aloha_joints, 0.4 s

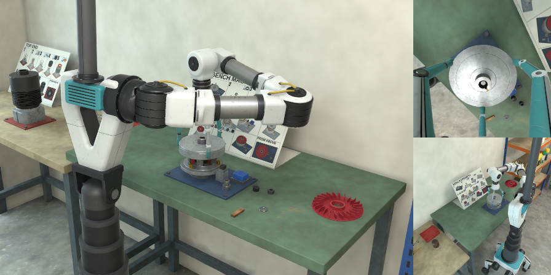R joints 88 57 -74 131 -85 101 -32, 343 -167 113, 0 0 -100, 29 -96 0, 149, tips 0 -79 199, 70 42 200, -71 42 200. Torso joints 313. Base. Camera -994 -1008 791, 79 48 -38, 53 -85 1
[1.538, 0.986, -1.287, 2.283, -1.485, 1.764, -0.563, 0.85, 0.000, -0.079, 0.199, 0.070, 0.042, 0.200, -0.071, 0.042, 0.200, 0.313, 0.000, 0.000, 0.000]

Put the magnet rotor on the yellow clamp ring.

[1.532, 0.988, -1.288, 2.284, -1.492, 1.762, -0.570, 0.77, 0.000, -0.041, 0.201, 0.022, 0.013, 0.200, -0.023, 0.013, 0.200, 0.314, 0.000, 0.000, 0.000]
